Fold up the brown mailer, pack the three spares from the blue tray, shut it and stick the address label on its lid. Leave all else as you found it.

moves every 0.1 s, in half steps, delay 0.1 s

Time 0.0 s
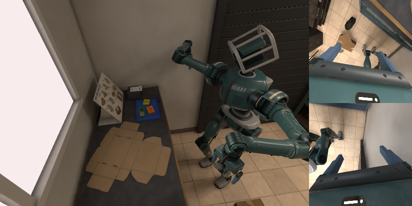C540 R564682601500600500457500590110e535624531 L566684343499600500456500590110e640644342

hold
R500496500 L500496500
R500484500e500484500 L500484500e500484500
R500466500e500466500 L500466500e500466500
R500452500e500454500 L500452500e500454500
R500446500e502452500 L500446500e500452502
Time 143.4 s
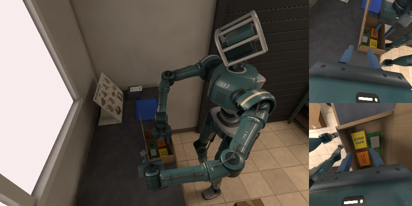C540 R496707407501600494402500482054e509634486 L479688362486565575598500519044e561645331

R478486606479500495500
R478486606479500495497e502500641
R476486605479500495500e514502631
R472484602476500496497e526506626
R463478598474500496500
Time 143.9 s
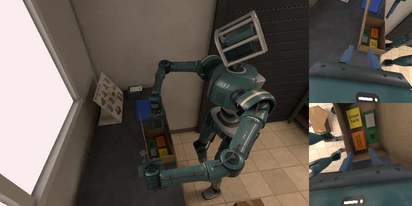C540 R490703435505596474402500482045e510635523 L479689363486565575598500519044e561646331

R452470591473500493500
R439462579471500493500
R426454564467500494500
R418448539465500493500
R416446514467500494500e495510488
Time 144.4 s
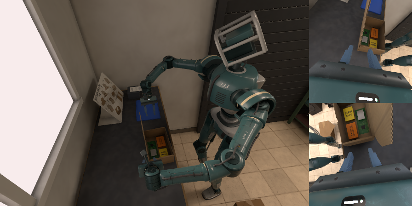C540 R475693456510585448402501482045e518640541 L479688363486565575598500519044e561646331

R433454481474498496500e482502465
R454466462484500498500
R477482467492500500500
hold
hold
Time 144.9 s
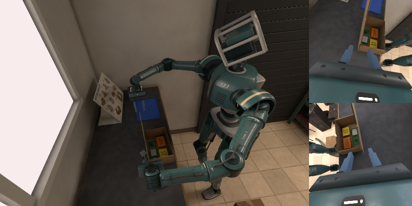C540 R462684451513574434402500481045e514640533 L479689362486565575598500519044e561645331

hold
R498520483501498496500 L494518517502502499500
R499540465501494494500 L485536533503504495500
R502548457 L485542544
R504540466 L490536539
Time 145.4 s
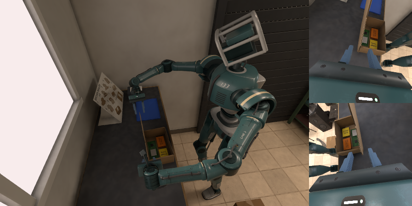C540 R462688448516574435402502479045e513642529 L478692366488564576598498517044e558648334

R507522481 L498520524
hold
hold
R498500500500500500460 L500500500500500500460
R498500500500500500460 L500500500500500500460
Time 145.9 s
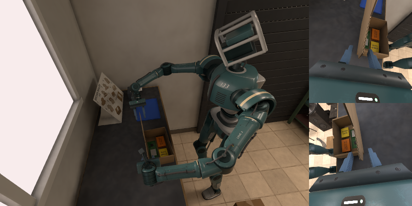C540 R463694443516574435402503479045e512645526 L476697371489564576599498517044e556650336

R500500500500500500460 L500500500500500500460
hold
R500500500
hold
hold
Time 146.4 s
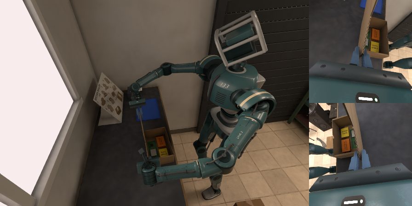C540 R463694443516574435402503479003e512645526 L476697371489564576599498517003e556650336

hold
hold
hold
R506498500500516500500 L504500501498484500500
R512498501502534500500 L510500502498466500500
R518500501501548502500e522476561 L517500506498452501500e580488436
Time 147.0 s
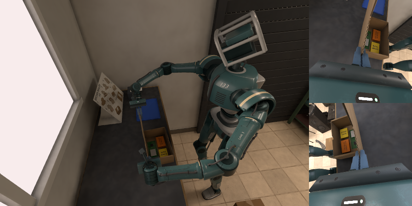C540 R464694444508575434401503490002e514645531 L477697372480564574596498529002e562650330

R521500499501558502500 L519502507498444501500e581478440
R521500497502560500500 L518502509498442500500
R520500495500556498500 L516502510498444500500
R516500494500548498500 L512502509498452500500
R512500493500538498500 L508502508499462498500e513456489
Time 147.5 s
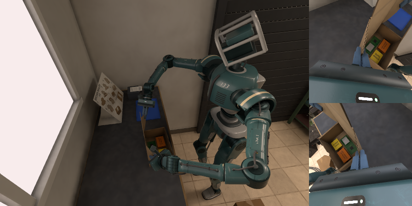C540 R469694443475575438408501539002e518635540 L481697374446564555571500571002e579643319

R510500494500532498500e497496497 L505502505499468498500
R510500494500530498500e499516498 L505502505499472498500e496472501
R510502494500530500500e500530498 L508504508499472498500
R510502494500530500500e498528493 L508504510498470500500e500500500
R508502492500530500500e495522488 L507504512498470500500e507528498
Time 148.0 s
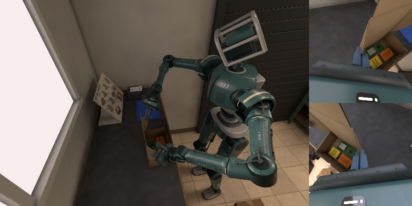C540 R472694441458574448423500563002e518638540 L483697376433564537548500587002e580637318

R508502492500530500500 L505506512498470500500e506550501
R511502490500534502500 L505506512500468500500e503554505
R514504487499546504500 L508508517499456504500e488556514
R517506484496556507500 L509510521499444506500
R519508482493560511500 L509512523499440512500
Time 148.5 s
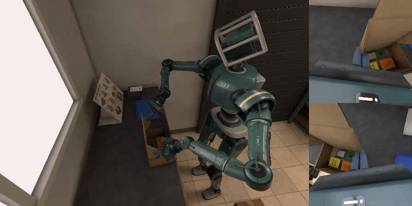C540 R475694439440572464447498585002e515643534 L485697379422561513518501598002e581648319

R523512483491556518500 L511516521501444519500
R530522489486544532500e491550428 L518522519500456533500
R536530495485530544500 L523530514497470545500e495576538
R539538502485514552500 L526536511495484554500e515572531
R538542503488504557500 L527540507490494555500e524566527
